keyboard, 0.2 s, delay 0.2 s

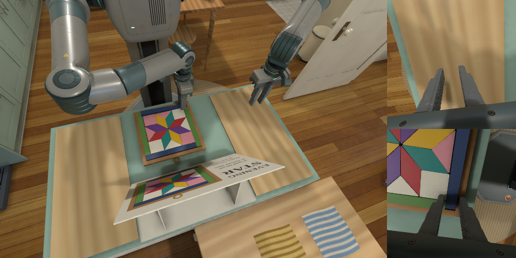R -17 664 521, 0 100 0, -31 0 95, 30. L 300 600 497, 0 100 0, -95 0 -30, 30. Base. Camera 701, 5 86 51, 100 -5 0

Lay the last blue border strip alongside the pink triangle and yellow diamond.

R> a27 r11 s20
